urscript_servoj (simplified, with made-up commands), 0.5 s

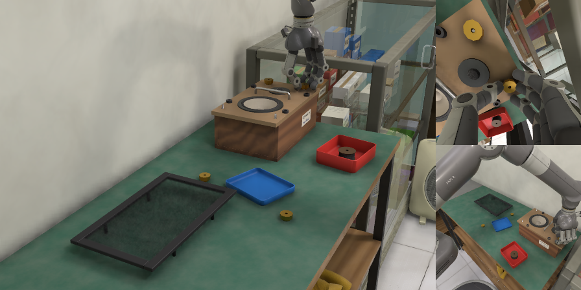R joints 30 52 -20 79 -1 61 69, 527 -454 148, -5 -4 -100, -74 -67 7, 23, tips 0 -22 176, 30 17 177, 0 25 178, -30 15 177. Torso joints 844. Base. Camera 378 1218 683, 22 -88 -41, -97 -24 -1
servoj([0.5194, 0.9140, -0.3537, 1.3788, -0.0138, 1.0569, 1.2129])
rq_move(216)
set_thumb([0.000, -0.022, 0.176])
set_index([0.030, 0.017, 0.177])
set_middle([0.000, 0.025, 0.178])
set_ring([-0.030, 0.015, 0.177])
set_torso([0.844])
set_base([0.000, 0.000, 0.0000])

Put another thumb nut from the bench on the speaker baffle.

servoj([0.4216, 1.0127, -0.5835, 1.2881, 0.1858, 1.2414, 2.0433])
rq_move(240)
set_thumb([0.000, -0.016, 0.174])
set_middle([0.000, 0.014, 0.175])
set_base([0.000, 0.000, -0.0001])
